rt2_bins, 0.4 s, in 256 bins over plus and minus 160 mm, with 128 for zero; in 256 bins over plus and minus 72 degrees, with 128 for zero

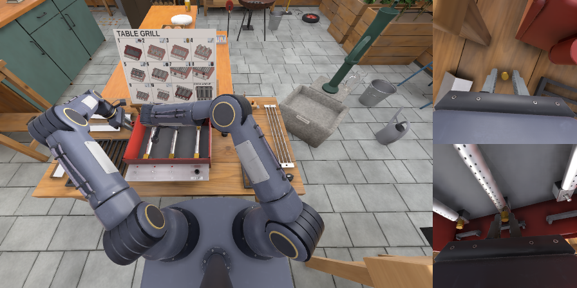R 530 201 898, 48 -13 -87, 27 96 0, 15. L 575 454 837, 9 -33 -94, -97 -25 0, 31. Base. Camera 43 2 1503, 53 -1 -85, -2 -100 0

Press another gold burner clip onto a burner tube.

0 128 128 122 128 128 128 255 128 128 128 128 128 128 183 128 128 128
